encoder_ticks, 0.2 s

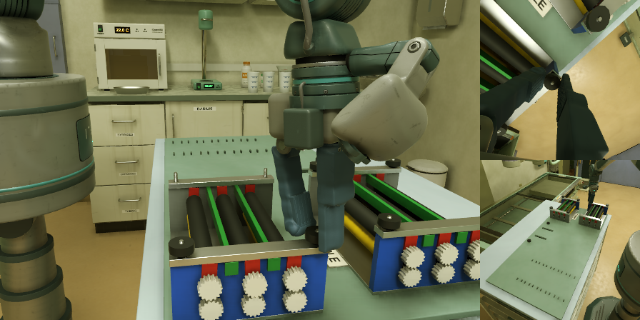R joints 53 64 63 -1 47 102, 474 -585 111, 5 -9 -99, 45 -89 10, 24. Torso joints 283. Base. Camera 296 -905 296, 24 93 -28, 97 -25 1
2646,2772,2767,2033,2584,3205,24,283,0,0,2048

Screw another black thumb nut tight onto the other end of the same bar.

2639,2776,2760,1987,2598,3571,0,283,0,0,2048
